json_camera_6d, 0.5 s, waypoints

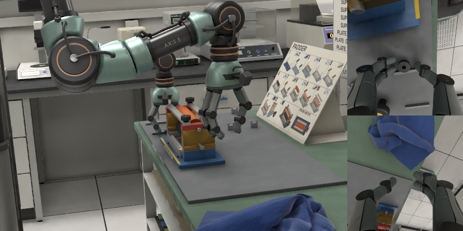R 114 28 1233, 5 97 22, -84 17 -52, 36, tips 0 -27 145, 12 26 147, -12 26 147. L -20 47 1911, 5 97 23, -100 4 6, 38, tips 0 28 146, 12 -27 147, -12 -27 146. Base. Camera 1332, -5 -97 -23
{"right": {"position": [0.114, 0.028, 1.233], "rotation": [0.544, 0.159, -0.823, -0.837, 0.167, -0.521], "gripper": 0.036, "thumb": [0.000, -0.027, 0.145], "index": [0.012, 0.026, 0.147], "middle": [-0.012, 0.026, 0.147]}, "left": {"position": [-0.020, 0.047, 1.911], "rotation": [-0.047, 0.231, -0.972, -0.997, 0.041, 0.058], "gripper": 0.038, "thumb": [0.000, 0.028, 0.146], "index": [0.012, -0.027, 0.147], "middle": [-0.012, -0.027, 0.146]}, "base": [0.000, 0.000, 0.000]}

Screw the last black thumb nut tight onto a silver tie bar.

{"right": {"position": [0.114, 0.028, 1.233], "rotation": [0.544, 0.160, -0.823, -0.837, 0.167, -0.521], "gripper": 0.036, "thumb": [0.000, -0.026, 0.145], "index": [0.012, 0.026, 0.147], "middle": [-0.012, 0.026, 0.147]}, "left": {"position": [-0.020, 0.047, 1.912], "rotation": [-0.047, 0.232, -0.972, -0.997, 0.041, 0.058], "gripper": 0.020, "thumb": [0.000, 0.017, 0.146], "index": [0.012, -0.018, 0.147], "middle": [-0.012, -0.020, 0.146]}, "base": [0.000, 0.000, 0.000]}
